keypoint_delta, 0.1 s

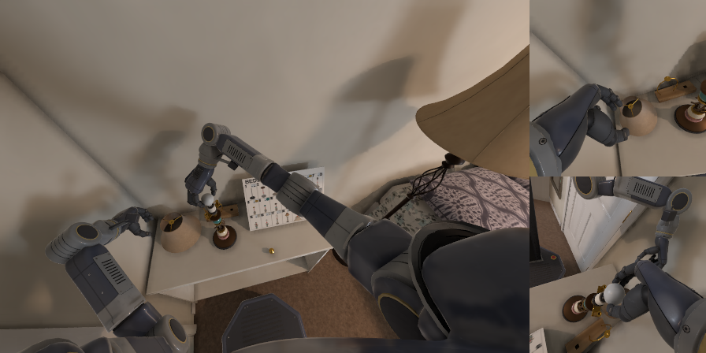R -208 541 344, 1 100 0, -66 0 -75, 38, tips 15 18 124, 24 72 126, 6 72 125, -10 40 59, -21 40 53. L -416 599 265, 19 98 8, 39 0 -92, 44, tips 15 -17 124, 24 -76 126, 6 -77 126, -10 -40 66, -21 -39 59. Base. Camera 922, 0 77 64, 100 0 0

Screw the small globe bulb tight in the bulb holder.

R500500500491500488509500511t501512498i499492498m500495499r500501498l500500499 L500500500502500496499500504t499500500i500500500m500500500r500500500l500500500 B500500500
